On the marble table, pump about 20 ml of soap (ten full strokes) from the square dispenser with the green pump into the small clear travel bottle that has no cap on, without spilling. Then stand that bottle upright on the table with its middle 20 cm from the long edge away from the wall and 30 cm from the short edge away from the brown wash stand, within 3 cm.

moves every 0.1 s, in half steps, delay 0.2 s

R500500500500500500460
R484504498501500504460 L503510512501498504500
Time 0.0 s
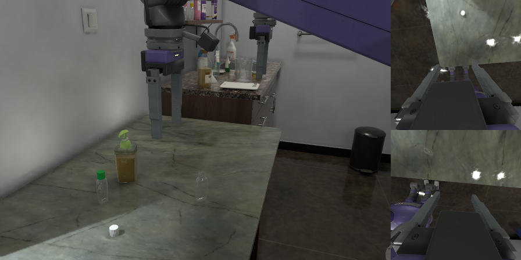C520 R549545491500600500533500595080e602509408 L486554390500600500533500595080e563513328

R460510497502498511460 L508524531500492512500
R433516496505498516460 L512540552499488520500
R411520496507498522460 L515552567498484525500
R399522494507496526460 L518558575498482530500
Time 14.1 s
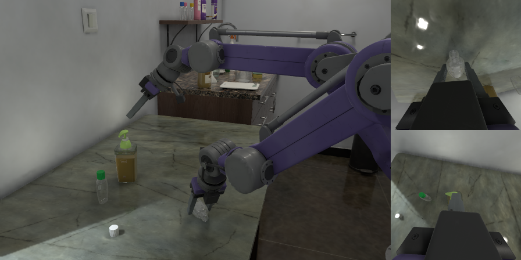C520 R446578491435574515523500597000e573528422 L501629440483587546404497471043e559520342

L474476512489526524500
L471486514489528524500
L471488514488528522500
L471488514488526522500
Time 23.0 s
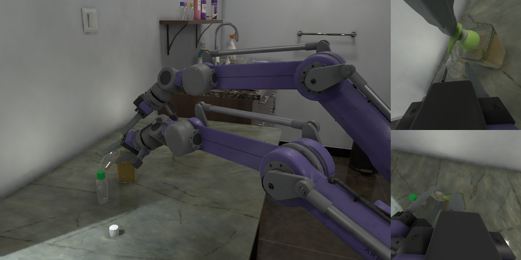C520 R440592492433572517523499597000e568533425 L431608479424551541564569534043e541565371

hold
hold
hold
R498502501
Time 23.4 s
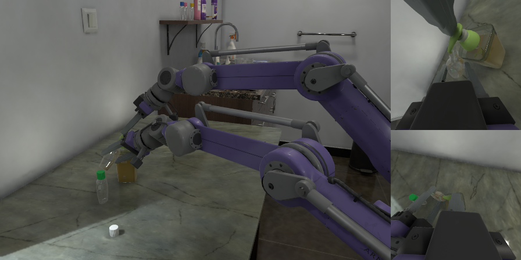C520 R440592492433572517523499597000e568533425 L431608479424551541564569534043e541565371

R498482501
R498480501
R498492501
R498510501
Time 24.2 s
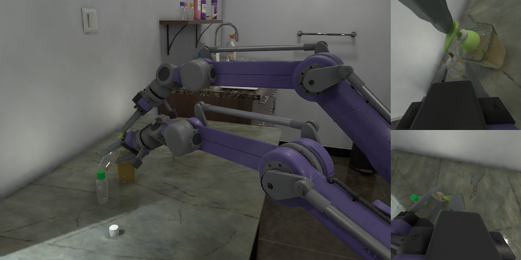C520 R440591492434574516523500597000e567534425 L431608479424551541564569534043e541565371

R498522501
R497502502
R498482501
R498478501
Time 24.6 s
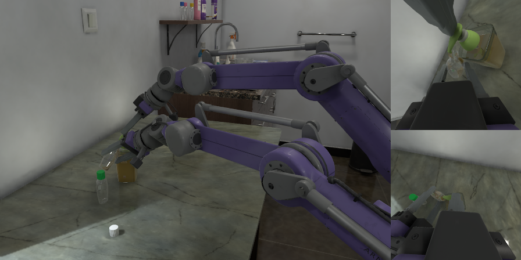C520 R440592492433573516523499597000e568533425 L431608479424551541564569534043e541565371

hold
R498512501
R500524500
R502534499
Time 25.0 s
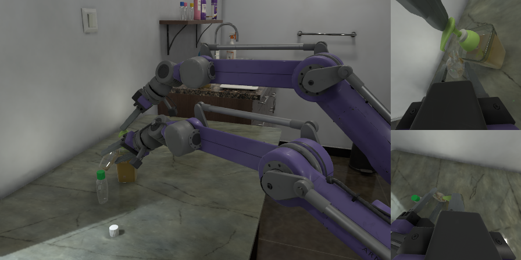C520 R440589493435574516523500597000e567534425 L431608479424551541564569534043e541565371

R500538500
R498530501
R498522501
R497502502
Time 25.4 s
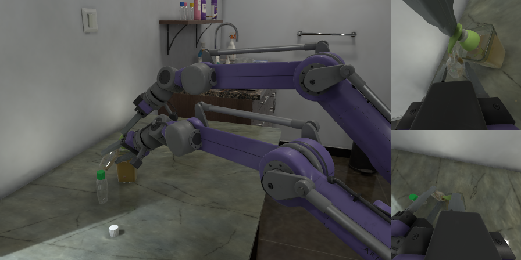C520 R441592492433573516523499597000e567534425 L431608479424551541564569534043e541565371

R498482501
R498478501
hold
R498510501
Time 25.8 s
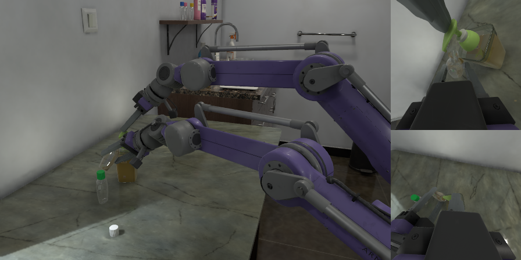C520 R440589492434574516523500597000e568533425 L431608479424551541564569534043e541565371

R500524500
R502536499
R500538500
R498530501
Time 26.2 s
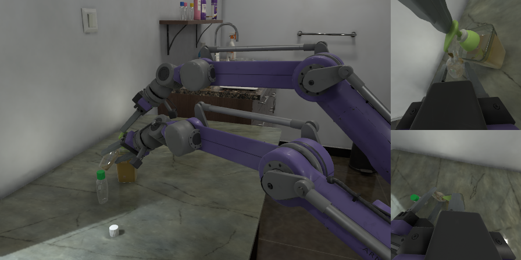C520 R440591492434574516523500597000e567534425 L431608479424551541564569534043e541565371

R498522501
R497502502
R497482502
R498478501
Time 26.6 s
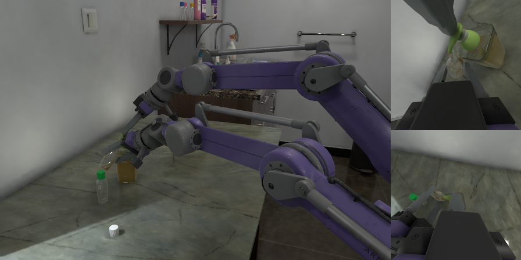C520 R440592492433573516523499597000e568533425 L431608479424551541564569534043e541565371

hold
R498510501
R500524500
R500534500
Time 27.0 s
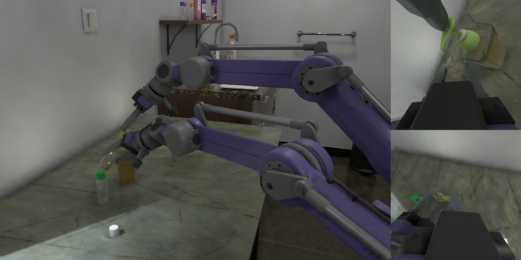C520 R440589493435574516523500597000e567534425 L431608479424551541564569534043e541565371

R500538500
R498532501
R498522501
R497502502
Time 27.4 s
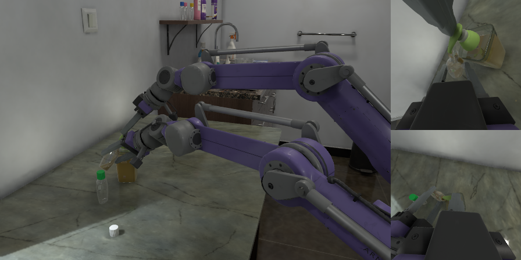C520 R440592492433573516523500597000e567534425 L431608479424551541564569534043e541565371

R498482501
R498478501
R498490501
R498510501
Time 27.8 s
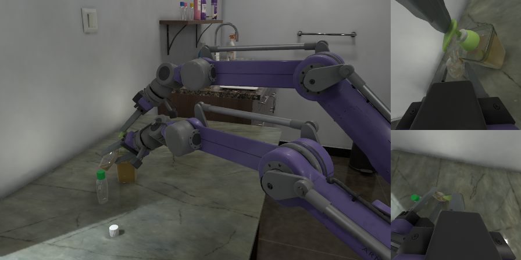C520 R440589492434574516523500597000e568533425 L431608479424551541564569534043e541565371

R500526500
R500534500
R498538501
R498530501
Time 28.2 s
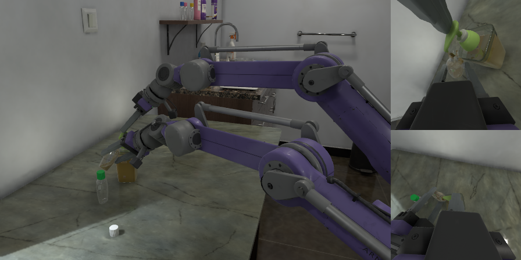C520 R440591492434574516523500597000e567534425 L431608479424551541564569534043e541565371

hold
hold
hold
hold
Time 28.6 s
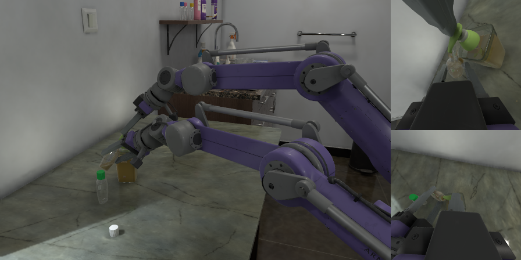C520 R440592492433573516523499597000e567534425 L431608479424551541564569534043e541565371

R497526502
hold
hold
hold
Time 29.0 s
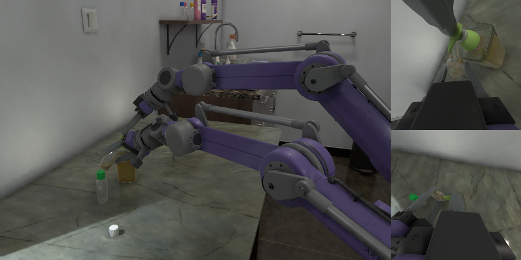C520 R440592492433572516523499597000e568533425 L431608479424551541564569534043e541565371

hold
hold
hold
hold
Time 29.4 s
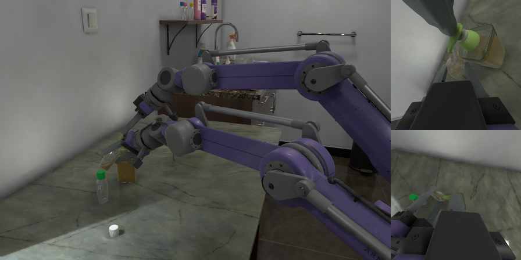C520 R440592492433572516523499597000e568533425 L431608479424551541564569534043e541565371

hold
hold
hold
R497522502
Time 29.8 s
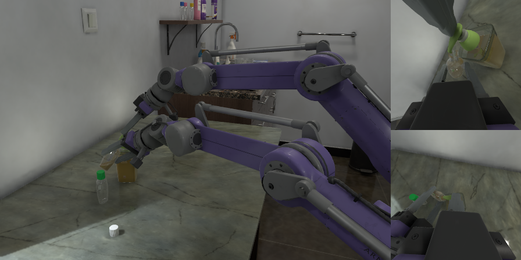C520 R440592492433572516523499597000e568533425 L431608479424551541564569534043e541565371

R497502502
R497480502
R499478503
R499492503
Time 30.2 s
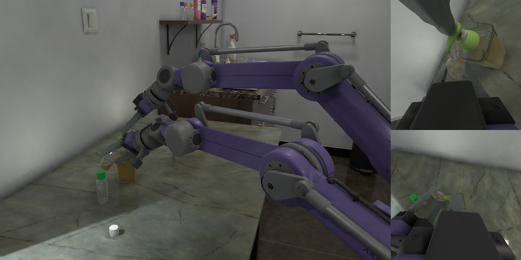C520 R440591492434573516523500597000e568534425 L431608479424551541564569534043e541565371

R498510501
R500524500
R500534500
R498538501
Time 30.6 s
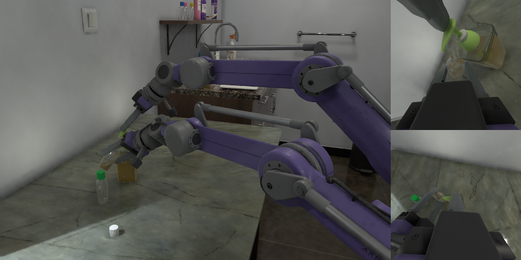C520 R440590493434574516523500597000e567534425 L431608479424551541564569534043e541565371

R498532501
R500522500
R497502502
R497480502
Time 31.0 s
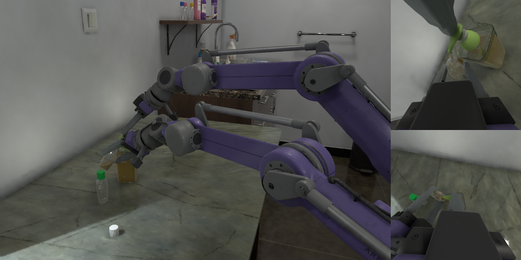C520 R441592492433573516523499597000e567534425 L431608479424551541564569534043e541565371

R498478501
R498492501
R498510501
R500524500
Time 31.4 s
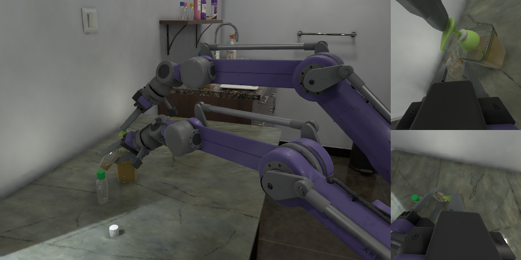C520 R440589493435574516523500597000e567534425 L431608479424551541564569534043e541565371

R500534500
R500538500
R498530501
R498522501
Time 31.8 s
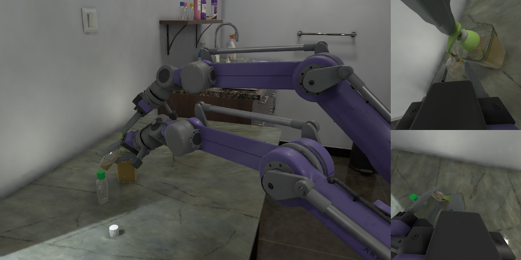C520 R440592493434573516523500597000e567534425 L431608479424551541564569534043e541565371

R497502502
R497480502
R498478501
R498492501
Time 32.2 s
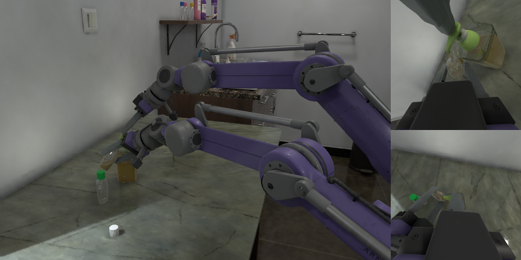C520 R440591492434573516523500597000e568534425 L431608479424551541564569534043e541565371

R498510501
R500524500
R500534500
R498538501
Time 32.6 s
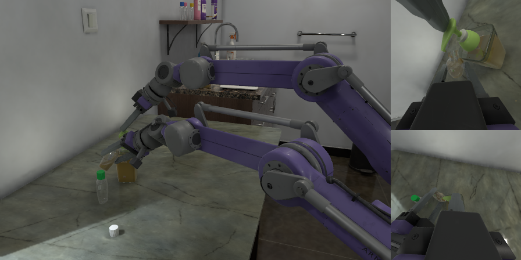C520 R440590493434574516523500597000e567534425 L431608479424551541564569534043e541565371

R498530501
R500522500
R497502502
R497480502
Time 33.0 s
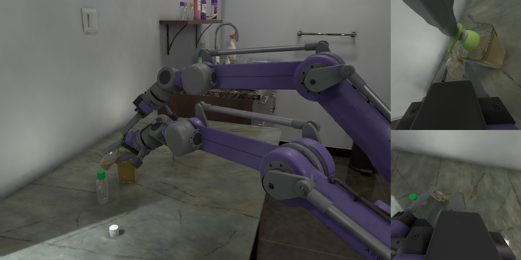C520 R440592492433573516523499597000e567534425 L431608479424551541564569534043e541565371

R498478504
R499490503
R498510501
R500524500
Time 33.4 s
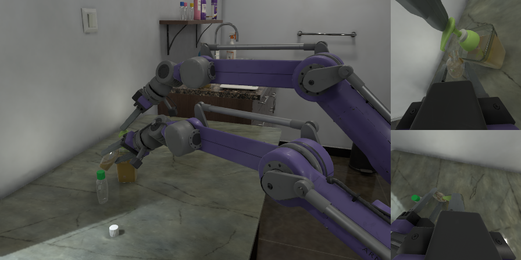C520 R440589493435574516523500597000e567534425 L431608479424551541564569534043e541565371

R502534499
R500538500
R498530501
hold
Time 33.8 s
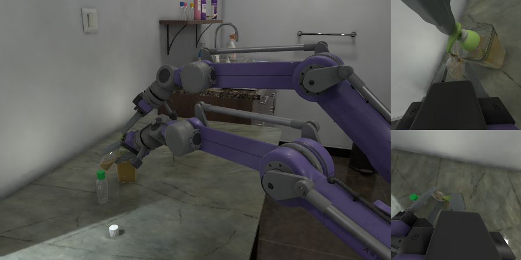C520 R440592492434573516523500597000e567534425 L431608479424551541564569534043e541565371

hold
hold
hold
hold
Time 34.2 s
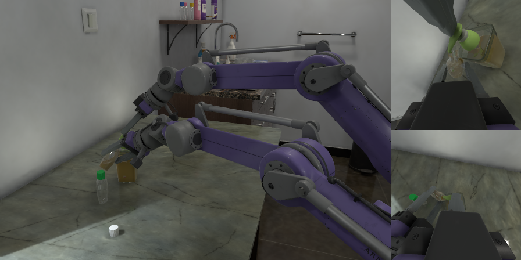C520 R441592492433573516523499597000e568533425 L431608479424551541564569534043e541565371

hold
hold
hold
hold
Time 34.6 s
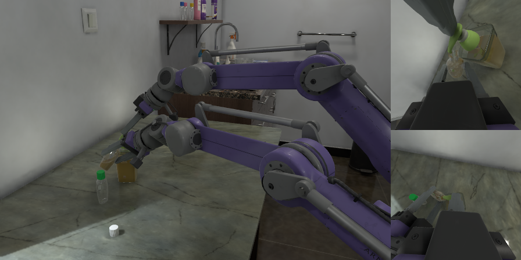C520 R441592492433572516523499597000e568533425 L431608479424551541564569534043e541565371

hold
hold
hold
hold
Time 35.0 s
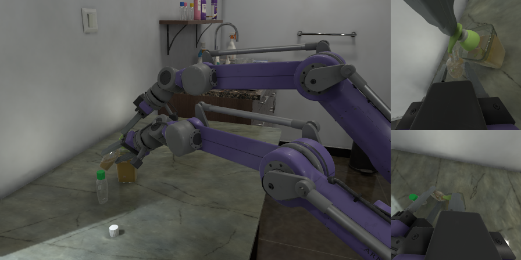C520 R441592492433572516523499597000e568533425 L431608479424551541564569534043e541565371

hold
hold
hold
hold
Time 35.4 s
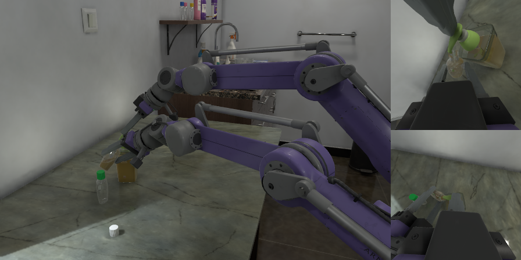C520 R441592492433572516523499597000e568533425 L431608479424551541564569534043e541565371

hold
hold
hold
hold
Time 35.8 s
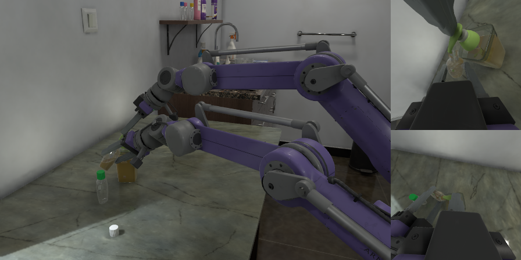C520 R441592492433572516523499597000e568533425 L431608479424551541564569534043e541565371

R497510502
R497496502
R497484502
R498476501
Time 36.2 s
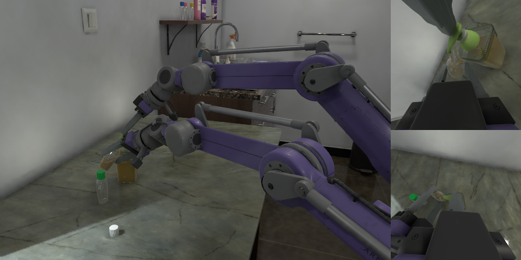C520 R440592492434573516523500597000e568534425 L431608479424551541564569534043e541565371

R504464499
R515450497500500500540 L497498499
R535440499500500500540 L490482485504502495500
R553438501500500500540 L478466469511504488500
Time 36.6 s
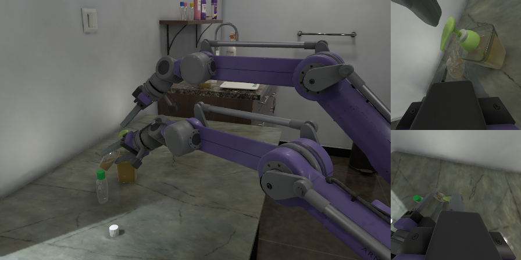C520 R441585492435574515523500597000e568533425 L431608479424551541564569534043e541565371

R575452506500500500540 L465452454517506482500
R592470509500500500540 L462444446519506478500
R597476513500500500540 L471444445519506478500
R592478514500500500531 L488454446520506480500
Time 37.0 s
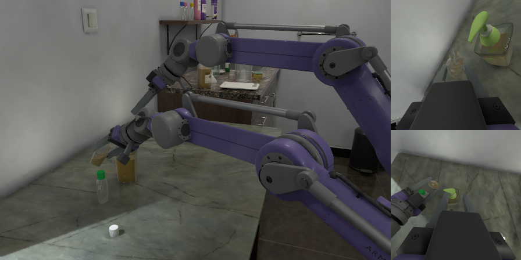C520 R454573493435574516523500597042e576525421 L425600472431555547572558538043e539559366

R578484509 L519474452519506481500
R558488508 L552496459515506483500
R532494505 L579514463513506484500
L594524465513504484500
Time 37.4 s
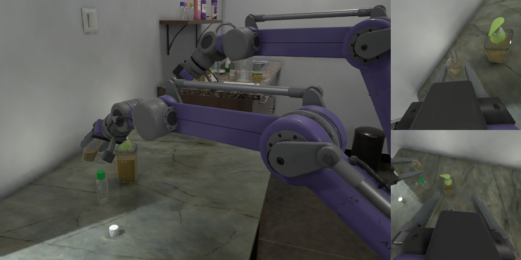C520 R473569495434574516523500597080e589515415 L426592461442557558581541541043e537546356

L601528468512504485500
R497500499 L602528469512506485500
L601528468512506485500
R500500500 L601528468511504483500
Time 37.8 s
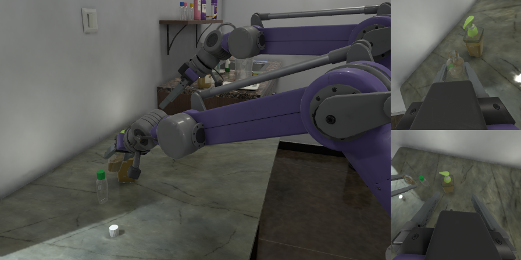C520 R475568496435574516523500597080e591514414 L446597453449556566586528542043e547529345

L601528468511504483500
L599528469512504485500
L599528469512506485500
L595526469512506485500
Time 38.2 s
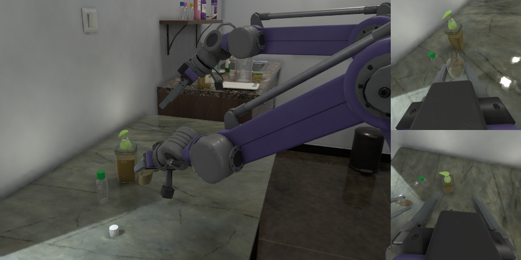C520 R475568496435574516523500597080e591514414 L468603445458555572590515542043e556519337

L574528474510504489500
L549530480505502492500
L526532485503502493500
L514530489
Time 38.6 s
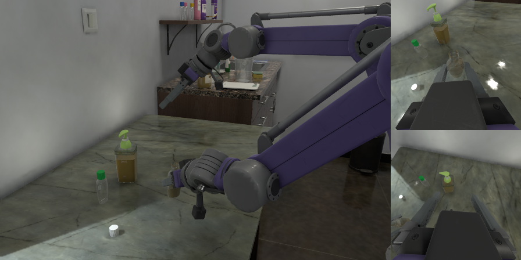C520 R475568496435574516523500597080e591514414 L486609439464552578592503540043e561515332

L507532488
L504534488
L500536488
L496538491
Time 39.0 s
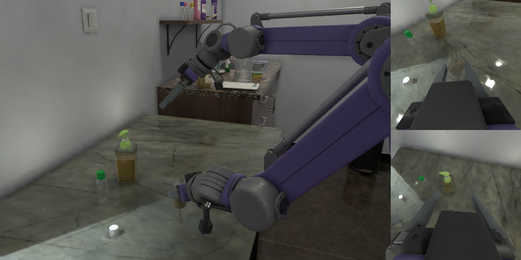C520 R475568496435574516523500597080e591514414 L489615436466552578592501539043e560516333

L496538491
L496536491
L497522492
hold
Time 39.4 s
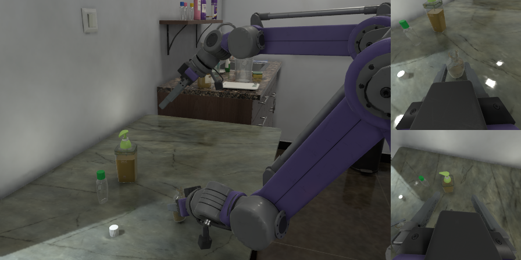C520 R475568496435574516523500597080e591514414 L488624434466552578592501539043e555519337

L500506500499500498500
L499504503499500498504
hold
hold
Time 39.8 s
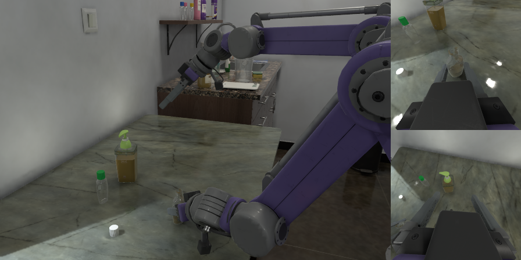C520 R475568496435574516523500597080e591514414 L488625433466552579592501539040e554520338

hold
hold
hold
hold
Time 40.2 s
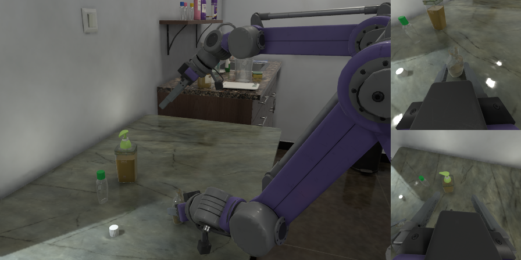C520 R475568496435574516523500597080e591514414 L488625433466552579592501539040e554520338

hold
hold
hold
hold
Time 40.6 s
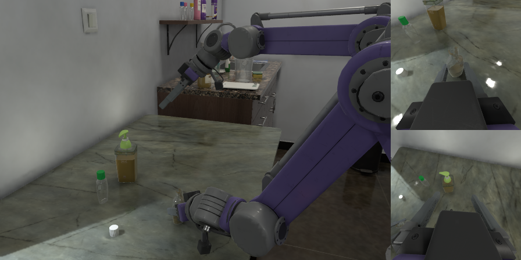C520 R475568496435574516523500597080e591514414 L488625433466552579592501539040e554520338

hold
hold
hold
hold
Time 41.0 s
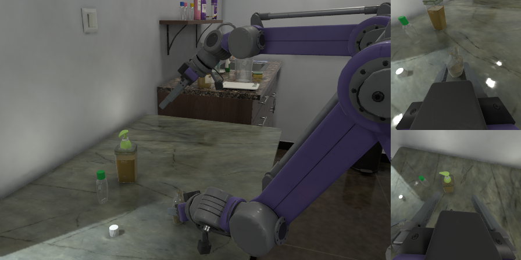C520 R475568496435574516523500597080e591514414 L488625433466552579592501539040e554520338

hold
hold
hold
hold
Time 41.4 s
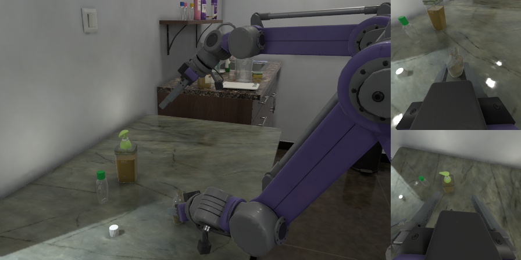C520 R475568496435574516523500597080e591514414 L488625433466552579592501539040e554520338

hold
hold
hold
hold
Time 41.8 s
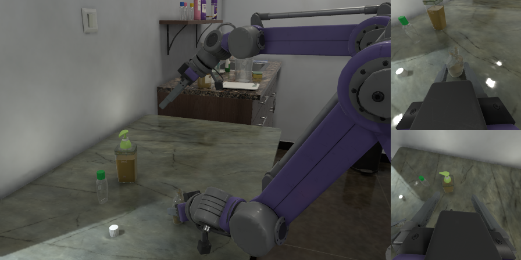C520 R475568496435574516523500597080e591514414 L488625433466552579592501539040e554520338

hold
hold
hold
hold
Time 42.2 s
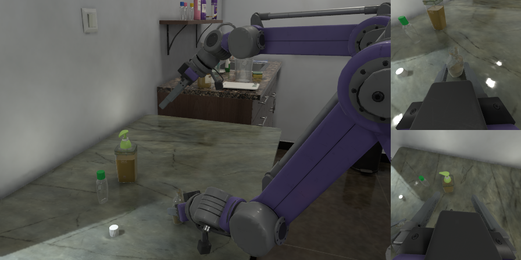C520 R475568496435574516523500597080e591514414 L488625433466552579592501539040e554520338

hold
hold
hold
hold
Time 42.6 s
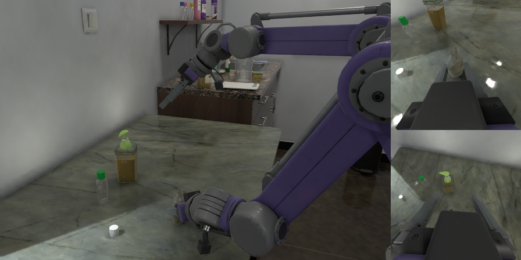C520 R475568496435574516523500597080e591514414 L488625433466552579592501539040e554520338

hold
hold
hold
hold
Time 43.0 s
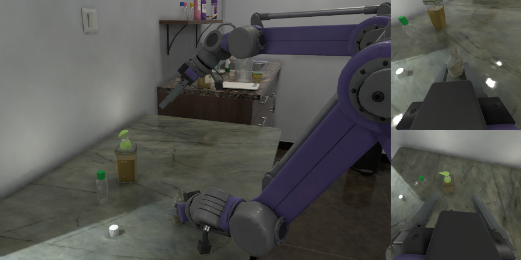C520 R475568496435574516523500597080e591514414 L488625433466552579592501539040e554520338

hold
hold
hold
hold
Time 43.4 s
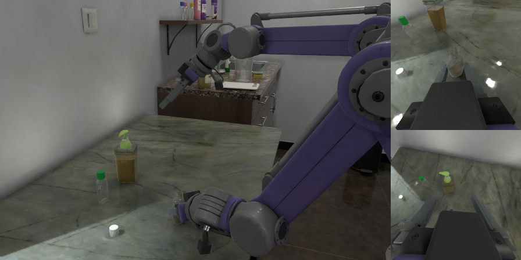C520 R475568496435574516523500597080e591514414 L488625433466552579592501539040e554520338

hold
hold
hold
hold
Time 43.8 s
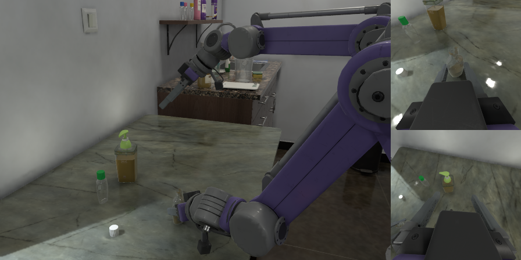C520 R475568496435574516523500597080e591514414 L488625433466552579592501539040e554520338

hold
hold
hold
L500502500500500500540
